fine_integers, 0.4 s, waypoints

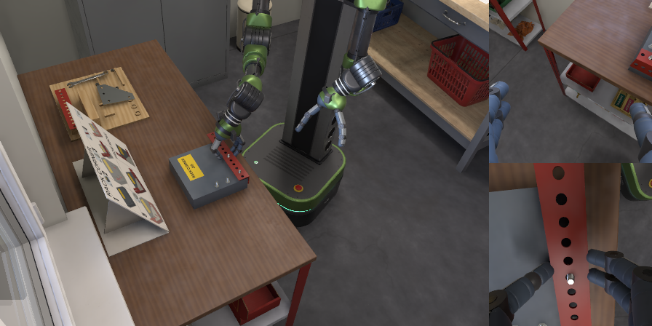R 662 84 72, 1 0 -100, -92 38 -1, 34, tips 0 -26 145, 12 25 146, -12 25 146. L 511 338 214, 62 16 -77, 12 -99 -11, 126, tips 0 75 145, 12 -74 147, -12 -74 147. Base. Camera 1506 765 1229, -54 -39 -74, -62 78 4
66235,8384,7175,-17472,26066,-72,3427,0,-2646,14550,1151,2491,14612,-1152,2492,14611,51147,33831,21351,-28232,-1213,-10055,12610,0,7518,14543,1152,-7408,14653,-1152,-7408,14653,0,0,0

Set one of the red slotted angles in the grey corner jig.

66192,8390,7182,-17600,26011,-217,3958,0,-2954,14558,1151,2835,14646,-1152,2836,14644,51124,33827,21368,-28222,-1208,-10056,12610,0,7520,14542,1152,-7410,14652,-1151,-7410,14652,-4,7,3
